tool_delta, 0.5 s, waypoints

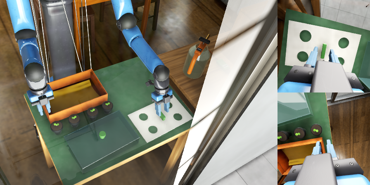R -283 1096 744, 7 99 -11, -86 0 -51, 22. L 267 1187 849, 19 94 -29, -84 0 -55, 40. Base. Camera 1239, 10 77 63, 99 -12 0

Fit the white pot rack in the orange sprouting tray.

R500500500 L490501527500500500500 B500500500
